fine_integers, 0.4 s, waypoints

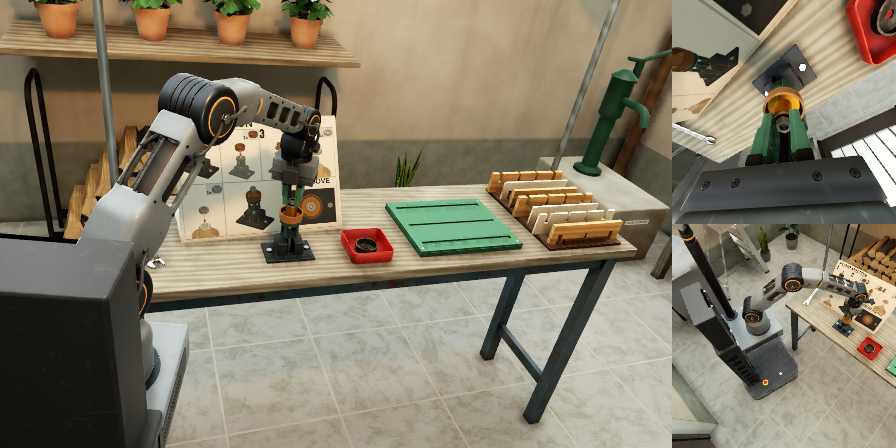R 527 -278 157, 0 0 -100, -22 -98 0, 16. Base. Camera -586 -261 778, 85 -10 -52, -4 -99 12
52654,-27779,15747,31204,-3477,7,1627,0,0,0

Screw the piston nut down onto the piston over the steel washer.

52667,-27796,15769,30957,-5241,6,3127,1,0,-1
